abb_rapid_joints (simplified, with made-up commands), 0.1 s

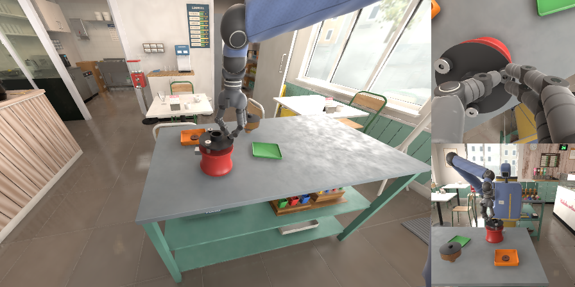R joints 142 29 -125 116 -65 37 -65, 658 -138 1030, 0 0 -100, -57 -82 0, 6, tips 0 -15 176, 15 12 177, -15 13 177. Torso joints 500. Camera 142 -15 1334, 82 -10 -57, -12 -99 0
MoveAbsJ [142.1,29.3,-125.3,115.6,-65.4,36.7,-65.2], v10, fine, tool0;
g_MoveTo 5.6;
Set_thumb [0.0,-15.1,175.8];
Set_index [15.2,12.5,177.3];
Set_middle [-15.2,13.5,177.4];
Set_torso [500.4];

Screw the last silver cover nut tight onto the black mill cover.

MoveAbsJ [140.4,30.2,-123.2,115.6,-67.6,35.8,-40.6], v100, fine, tool0;
g_MoveTo 0.0;
Set_thumb [0.0,-12.2,175.0];
Set_index [15.2,11.0,176.6];
Set_middle [-15.2,10.4,176.7];
